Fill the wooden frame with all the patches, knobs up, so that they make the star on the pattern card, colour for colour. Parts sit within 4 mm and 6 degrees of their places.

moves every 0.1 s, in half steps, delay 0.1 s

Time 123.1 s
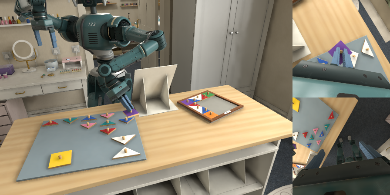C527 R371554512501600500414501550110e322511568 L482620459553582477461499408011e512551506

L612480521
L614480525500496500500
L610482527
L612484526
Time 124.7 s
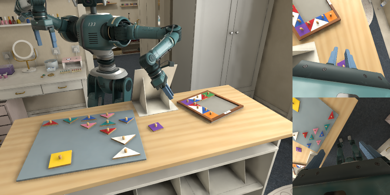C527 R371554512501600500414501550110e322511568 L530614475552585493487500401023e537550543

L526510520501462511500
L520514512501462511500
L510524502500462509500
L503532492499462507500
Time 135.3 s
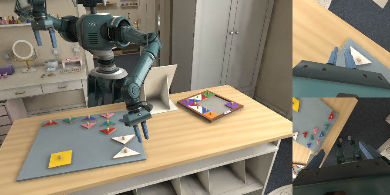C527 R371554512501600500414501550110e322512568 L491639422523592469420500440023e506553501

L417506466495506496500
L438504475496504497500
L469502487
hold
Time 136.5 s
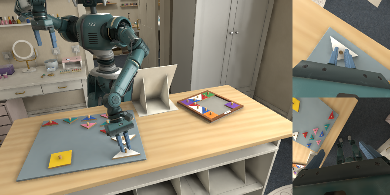C527 R371554512501600500414501550110e322511568 L475645415524591466418500443016e490558493

hold
L500494500
L500470500
L500450500
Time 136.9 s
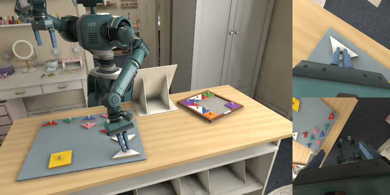C527 R371554512501600500414501550110e322511568 L475644415524591466418500443010e490558493

L500460500
L500484500
hold
hold
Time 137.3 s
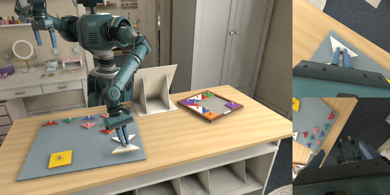C527 R371554512501600500414501550110e322511568 L475638415524591466418500443010e493554494

L530498510498496501500
L562498520498494501500
L592496527500490500500
L604494532502488499500
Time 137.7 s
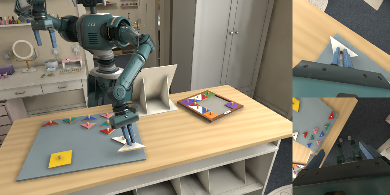C527 R371554512501600500414501550110e322511568 L484637418524591466420499440010e497553496

L610494536500488500500
L611494538500488500500
L612492539500488500500
L611492538500488500500
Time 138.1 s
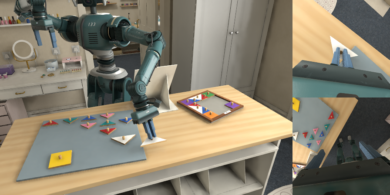C527 R371554512501600500414501550110e322511568 L506636425527591468425499433010e511552505

L609492538500488500500
L611492542500486500500
L609490541500488500500
L609490543501488497500
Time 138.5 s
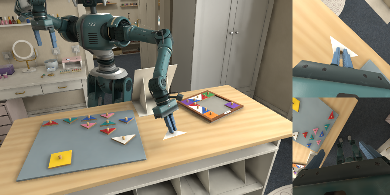C527 R371554512501600500414501550110e322511568 L529635434530591471432499427010e522551515

L609490546501488497500
L607490547500490500500
L609490550500490500500
L605488552500490500500e523504545
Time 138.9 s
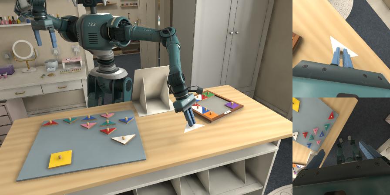C527 R371554512501600500414501550110e322511568 L552633443532591474437500422010e529551525

L602488554500490500500e521506545
L598488560500492500500
L595488568499492498500
L590488575499494498500
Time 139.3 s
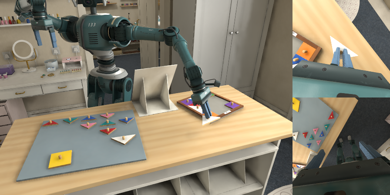C527 R371554512501600500414501550110e322512568 L570631453533591475442499419010e534551534

L582494582500496500500e519504560
L573504591e519510569
L564516595500498500500e517512568
L562522599
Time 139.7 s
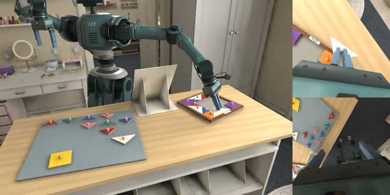C527 R371554512501600500414501550110e322511568 L589630473534591476445499417010e538552546

L555526595
L553528594
L543526579
L531520556
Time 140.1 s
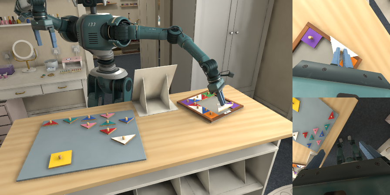C527 R371554512501600500414501550110e322511568 L600636493534591476445499417010e540554559

L515512529
hold
hold
hold
L500518500e498516496
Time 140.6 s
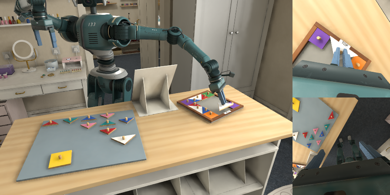C527 R371554512501600500414501550110e322511568 L603638498534591476445499417010e540556563

L500536500e496532493
L502538499e497528486
L502524499e497516490
L500512500
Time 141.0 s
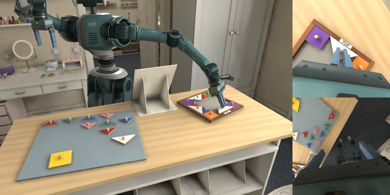C527 R371554512501600500414501550110e322511568 L603644498534591476445499417010e540560561

L499508498
L501506497
L501504497500500500513
L500502500
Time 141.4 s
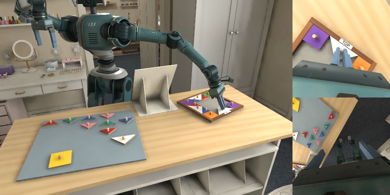C527 R371554512501600500414501550110e322512568 L603646497534591476445499417010e539562560

hold
hold
hold
hold
L500478500
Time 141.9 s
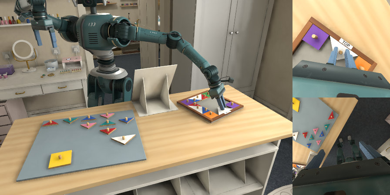C527 R371554512501600500414501550110e322512568 L603646497534591476445499417023e539562560

L496460497501500502500
L474460489504504507500
L445470476508508512500
L419474465512512514500
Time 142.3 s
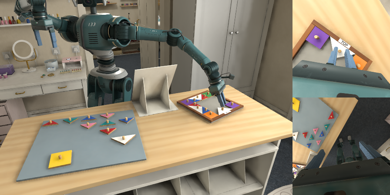C527 R371554512501600500414501550110e322512568 L601640497532592477444499417023e540557561

L402474458514514518500
L393474458514516520500e500478487
L391476462514516520500e500490487
L387478463515516517500
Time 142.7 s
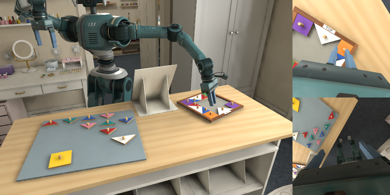C527 R371554512501600500414501550110e322511568 L583634489520597483436499423023e540551560

L389480467514516513500
L386482471511516512500
L385486473510516511500
L387488477509516509500e498500479
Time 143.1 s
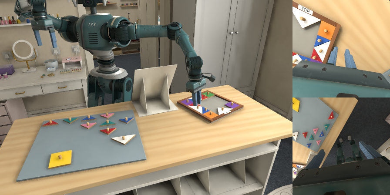C527 R371554512501600500414501550110e322512568 L559630482508599490428499431023e540548556

L384490479509516509500e495504478
L383490481506516508500e495504473
L387492486505516504500e493502468
L385492487504516503500
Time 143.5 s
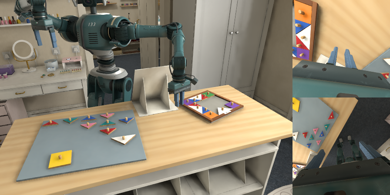C527 R371554512501600500414501550110e322511568 L536627478502600496420499440023e539548551

L385494489504514503500
L383494490503514501500
L383494490501514502500
L385494491501514502500
